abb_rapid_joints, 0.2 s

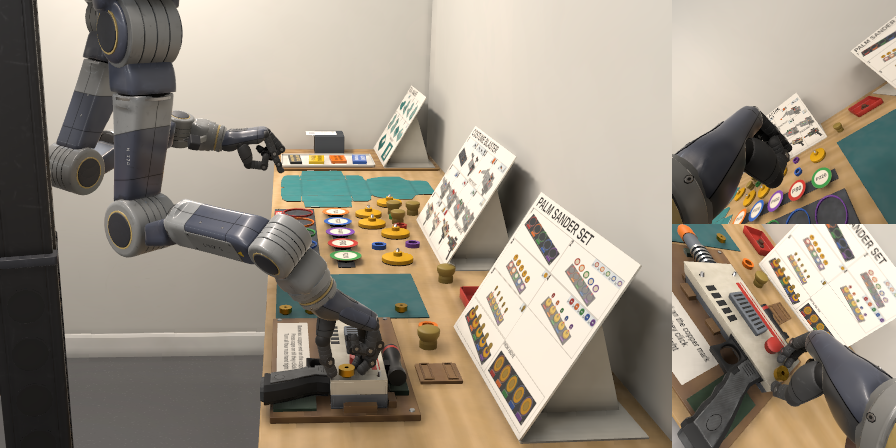R joints 67 0 -10 91 34 -77 -71, 341 -414 63, 0 -1 -100, 99 17 0, 30, tips 15 24 124, 24 69 125, 6 69 125, -10 40 63, -22 39 57. L joints 26 -20 16 112 78 -58 -78, 410 275 220, 62 -16 -76, -74 20 -65, 0, tips 21 -44 80, 17 -48 125, 6 -44 74, -10 -40 66, -22 -39 59. Torso joints 796. Base. Camera -35 -1524 614, 30 92 -27, 95 -30 1
T_ROB_R: MoveAbsJ [67.5,0.4,-10.2,90.7,34.4,-77.2,-70.9], vmax, fine, tool0;
T_ROB_R: g_MoveTo 30.0;
T_ROB_R: Set_thumb [15.4,24.3,124.1];
T_ROB_R: Set_index [23.8,69.4,125.0];
T_ROB_R: Set_middle [6.1,69.3,125.1];
T_ROB_R: Set_ring [-9.8,40.4,62.9];
T_ROB_R: Set_little [-21.8,39.0,57.0];
T_ROB_L: MoveAbsJ [26.0,-20.1,16.2,112.3,78.4,-57.7,-78.4], vmax, fine, tool0;
T_ROB_L: g_MoveTo 0.0;
T_ROB_L: Set_thumb [21.3,-44.2,80.2];
T_ROB_L: Set_index [17.1,-48.3,124.7];
T_ROB_L: Set_middle [6.0,-43.7,74.3];
T_ROB_L: Set_ring [-9.8,-40.1,65.9];
T_ROB_L: Set_little [-22.4,-38.6,59.5];
Set_torso [796.3];
Set_base [0.0,0.0,0.0];

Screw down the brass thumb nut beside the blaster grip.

T_ROB_R: MoveAbsJ [66.3,11.9,-11.0,78.9,38.9,-93.7,-94.0], vmax, fine, tool0;
T_ROB_R: g_MoveTo 23.9;
T_ROB_R: Set_thumb [14.9,28.4,124.1];
T_ROB_R: Set_index [23.8,65.9,125.0];
T_ROB_R: Set_middle [6.1,65.3,125.0];
T_ROB_R: Set_ring [-9.8,40.4,66.4];
T_ROB_R: Set_little [-20.7,39.2,59.3];
T_ROB_L: Set_thumb [20.9,-44.3,80.8];
T_ROB_L: Set_index [16.7,-48.5,124.3];
T_ROB_L: Set_middle [6.2,-43.7,74.5];
T_ROB_L: Set_ring [-9.8,-40.1,65.8];
T_ROB_L: Set_little [-22.4,-38.7,59.7];
